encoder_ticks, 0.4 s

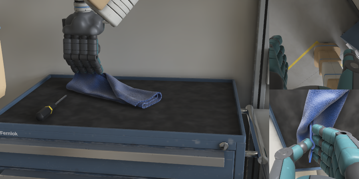R joints 25 51 66 46 -98 -138, 508 -594 85, 0 -1 -100, -60 80 -1, 0, tips 0 -17 180, 43 5 184, 14 5 184, -14 5 184, -43 5 184. L joints 49 13 57 15 -105 97, 653 241 98, 0 0 -100, 0 -100 0, 156, tips 0 97 180, 43 -93 183, 14 -93 183, -14 -93 183, -43 -93 183. Torso joints 728. Camera -586 -41 407, 79 -53 -32, -57 -82 -3
2334,2626,2801,2576,935,481,0,0,-17,180,43,5,184,14,5,184,-14,5,184,-43,5,184,2606,2195,2701,2217,856,3154,156,0,97,180,43,-93,183,14,-93,183,-14,-93,183,-43,-93,183,728

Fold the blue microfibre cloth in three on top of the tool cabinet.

2274,2621,2941,2599,898,560,0,0,12,165,43,-8,177,14,-8,177,-14,-8,177,-43,-8,177,2607,2195,2699,2217,857,3154,156,0,97,180,43,-93,183,14,-93,183,-14,-93,183,-43,-93,183,728
